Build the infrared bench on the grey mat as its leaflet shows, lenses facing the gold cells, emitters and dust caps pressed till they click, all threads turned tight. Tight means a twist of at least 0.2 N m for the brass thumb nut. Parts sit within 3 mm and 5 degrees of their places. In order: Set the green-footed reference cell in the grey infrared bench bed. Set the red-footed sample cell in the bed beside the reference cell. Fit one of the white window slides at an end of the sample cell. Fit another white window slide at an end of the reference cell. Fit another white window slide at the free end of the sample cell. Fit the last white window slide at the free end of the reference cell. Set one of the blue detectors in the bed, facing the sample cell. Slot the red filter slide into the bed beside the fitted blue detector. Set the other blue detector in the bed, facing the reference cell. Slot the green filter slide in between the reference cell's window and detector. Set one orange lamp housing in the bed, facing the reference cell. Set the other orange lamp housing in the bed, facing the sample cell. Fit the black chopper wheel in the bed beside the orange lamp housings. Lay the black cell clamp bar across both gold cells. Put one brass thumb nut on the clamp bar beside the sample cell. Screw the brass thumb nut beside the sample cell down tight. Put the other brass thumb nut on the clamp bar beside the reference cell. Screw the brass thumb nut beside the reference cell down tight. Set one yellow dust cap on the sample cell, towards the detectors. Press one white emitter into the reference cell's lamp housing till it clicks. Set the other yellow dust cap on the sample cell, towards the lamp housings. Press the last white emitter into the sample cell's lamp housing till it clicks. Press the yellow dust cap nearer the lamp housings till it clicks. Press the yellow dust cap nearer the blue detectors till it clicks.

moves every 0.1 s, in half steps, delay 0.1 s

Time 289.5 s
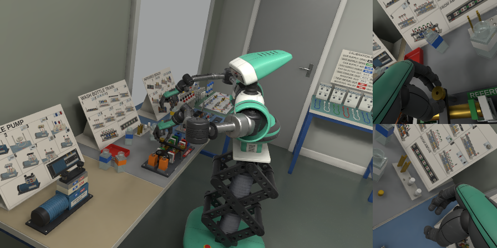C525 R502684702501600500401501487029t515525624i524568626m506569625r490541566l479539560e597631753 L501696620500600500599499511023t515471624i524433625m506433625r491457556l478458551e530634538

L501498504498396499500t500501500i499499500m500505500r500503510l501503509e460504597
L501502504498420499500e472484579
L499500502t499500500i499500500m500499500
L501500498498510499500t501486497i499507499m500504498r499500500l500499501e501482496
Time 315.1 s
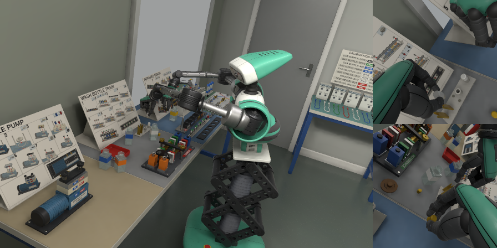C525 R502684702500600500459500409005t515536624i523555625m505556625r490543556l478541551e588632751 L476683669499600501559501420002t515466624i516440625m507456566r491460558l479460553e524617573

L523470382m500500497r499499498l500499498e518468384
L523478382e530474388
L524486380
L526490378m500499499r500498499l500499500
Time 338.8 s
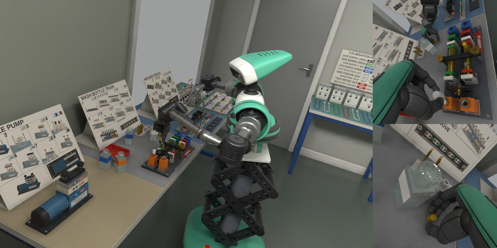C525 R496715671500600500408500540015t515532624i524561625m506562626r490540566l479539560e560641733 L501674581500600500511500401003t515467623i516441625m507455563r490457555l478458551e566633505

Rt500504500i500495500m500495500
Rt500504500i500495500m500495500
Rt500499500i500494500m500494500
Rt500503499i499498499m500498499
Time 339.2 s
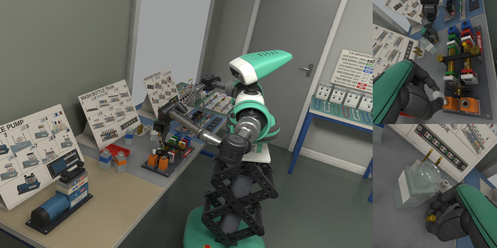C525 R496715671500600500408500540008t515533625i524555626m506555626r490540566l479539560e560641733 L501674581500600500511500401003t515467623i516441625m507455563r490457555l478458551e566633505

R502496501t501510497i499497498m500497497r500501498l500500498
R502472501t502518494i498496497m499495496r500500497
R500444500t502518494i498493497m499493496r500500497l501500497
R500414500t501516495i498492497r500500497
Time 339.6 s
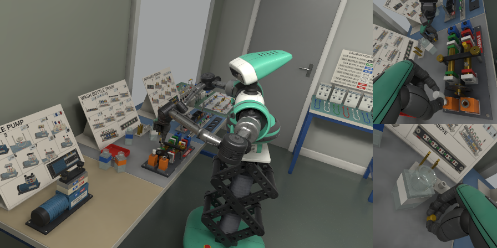C525 R496709671500600500408500540005t515537624i523557625m506556625r490540563l479539557e561639734 L501674581500600500511500401003t515467623i516441625m507455563r490457555l478458551e566633505

R501398496t501514495r500500497l501500497e506454508
R506402479500496500500r500500497
R513420458500492500500r500500497l500500498
R524442428500484500500r500500497l500500498
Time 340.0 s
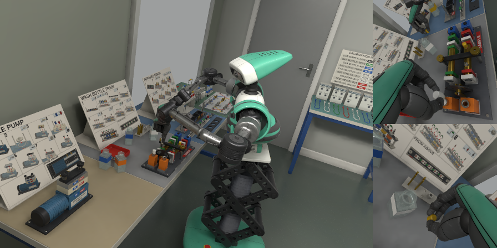C525 R498689667500600500407500538005t515537624i523556625m506556625r490540560l479539554e560631734 L501674581500600500511500401003t515467623i516441625m507455563r490457555l478458551e566633505

R532456401500478500500e461478457
R536470388500476500500r500501498l500501498e453482442
R537482384501474498500e451488433
R537490384501474498500e454496432
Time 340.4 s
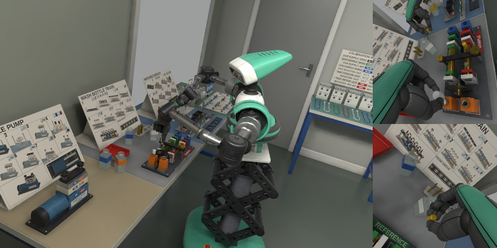C525 R505683645500600500402500521005t515537624i523556625m506556625r491541557l479540552e551627722 L501674581500600500511500401003t515467623i516441625m507455563r490457555l478458551e566633505

R539496384498474499500t501514495m500493497r499501499l500501499e457498422
R540504382498474499500e460500419
R539510384498474499500e465504416
R538522388498476499500r500502499e471512416
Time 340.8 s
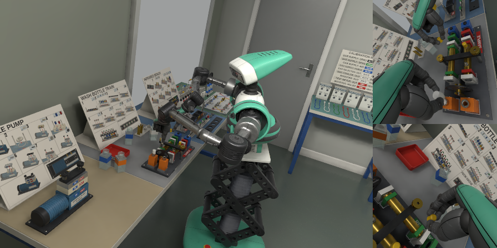C525 R513683620501600500400501502005t515537624i523556625m506556625r490541556l478541551e542627705 L501674581500600500511500401003t515467623i516441625m507455563r490457555l478458551e565634505

R535530398498478499500e478516420
R527538425500484500500
R515540457499490502500
R506526481498494501500
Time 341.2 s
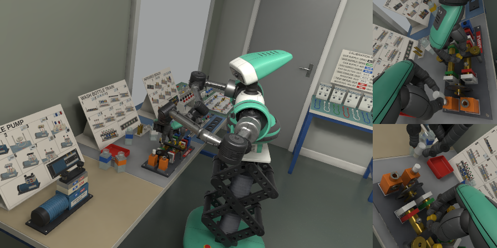C525 R519692603500600500401500490005t515537624i523556625m506556625r490543556l478541551e539631691 L501674581500600500511500401003t515467623i516441625m507455563r490457555l478458551e566633505

hold
hold
hold
hold
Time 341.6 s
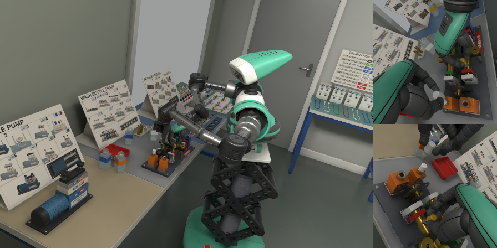C525 R519692603500600500401500489005t515537624i523556625m506556625r490543556l478541551e539632691 L501674581500600500511500401003t515467623i516441625m507455563r490457555l478458551e566633505

R502502501
R501508502501500498500
R501510502
R500510500
R500510500
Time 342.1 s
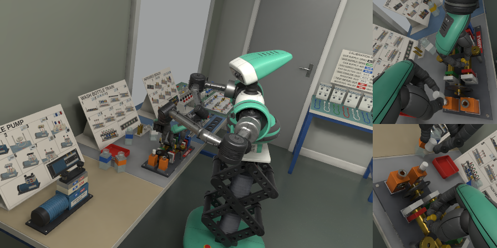C525 R519694603501600500401501489005t515537624i523556625m506556625r490543556l478541551e539633691 L501674581500600500511500401003t515467623i516441625m507455563r490457555l478458551e566633505

R500512500t500514495l500501500
R500512500
R502512501
hold
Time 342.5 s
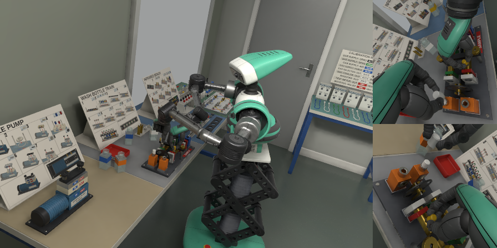C525 R519696603501600500401501489004t514537624i523556625m506556625r490543556l478542551e539634691 L501674581500600500511500401003t515467623i516441625m507455563r490457555l478458551e566633505

hold
R500500500
hold
hold
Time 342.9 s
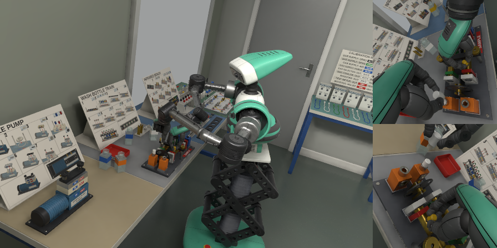C525 R519696603501600500401501489004t514537624i523556625m506556625r490543556l478542551e539634691 L501674581500600500511500401003t515467623i516441625m507455563r490457555l478458551e566633505

hold
hold
hold
R502500501t501508497i499495498m500496498 L515512492
Rt500501500i500499500m500499500 L527526485
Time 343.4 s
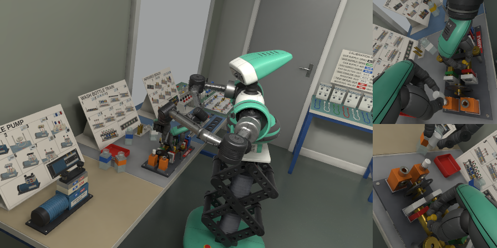C525 R519696603501600500401501489005t514537624i523556625m506556625r490543556l478542551e539634691 L502675580500600500511500401003t515467623i516441625m507455563r490457555l478458551e567633504

Rt500499500i500501500m500501500 L530540482
Rt500499500i500502500m500502500 L525548487500502500500
Rt500498500i500502500m500502500 L515550492
Rt500498500i500502500m500502500 L505544497t503486496
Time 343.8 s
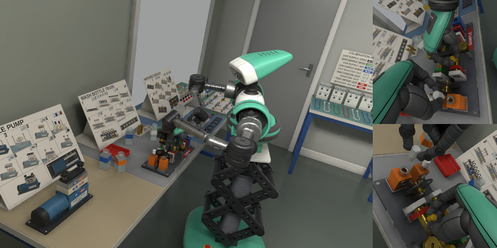C525 R519696603501600500401501489010t513534624i524559625m506559625r490543556l478542551e539634691 L507686577500600500510500401003t515467623i516441625m507455563r490457555l478458551e572634502

Rt500498500i500503500m500503500 L500526500
R500496500
R500478500t501499500m500502500r500499502l500499501
R498458506t501499500i500501500r500498506l501498505
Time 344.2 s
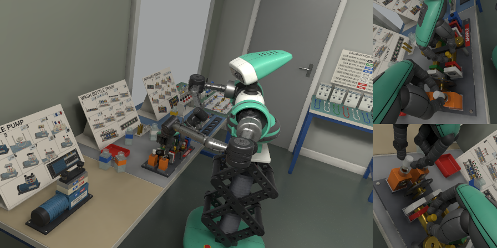C525 R519693603501600500401501489014t514533624i524562625m506562625r490542557l478541552e539633691 L507688577500600500510500401004t517467624i516441625m507455563r490457555l478458551e572635502

R496456528t501499500i500501500r500499504l500499503
R491466556r500497504l501499505
R485474585t501499501r500498504l501499504e522482586
R480480607e535482605
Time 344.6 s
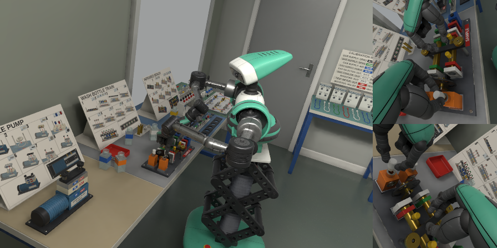C525 R517687614501600500401501489016t515532624i524562625m506562625r490539562l479540557e541630703 L507688577500600500510500401004t517467624i516441625m507455563r490457555l478458551e572635502

R479486617500498500500r500500502l500500502e549488613 Lt500486495
R481488618r500500502l500500501e560494612
R481492618e569498604
R481494618502498501500r500501501e576500594
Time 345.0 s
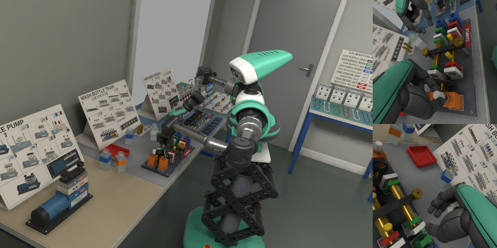C525 R512684641501600499401501488016t515531625i524562625m506562625r490539565l479539559e554628726 L507688577500600500510500401003t516467623i516441625m507455563r490457555l478458551e572634502

R479494619e584502588
R481496620e589504579
R481496620e591506567
R481498618e593506559
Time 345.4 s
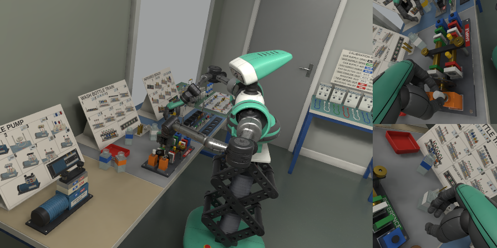C525 R508683666500600500401500487016t515531625i524562625m506562625r490540566l479539559e573629743 L507688577500600500510500401003t516467623i516441625m507455563r490457555l478458551e572635502

R479498617500498500500
R481502618
R481502618502498501500
R481504611
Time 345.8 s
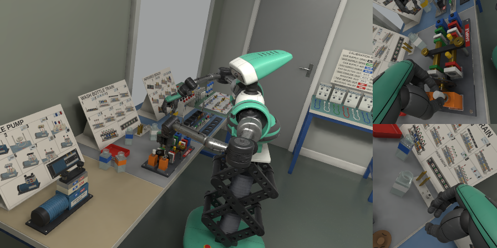C525 R505684688500600500401500486016t515531625i524562625m506562625r490540566l479539559e591631751 L507688577500600500510500401003t516467623i516441625m507455563r490457555l478458551e572635502

R486506588
R490506562
R495504532
hold
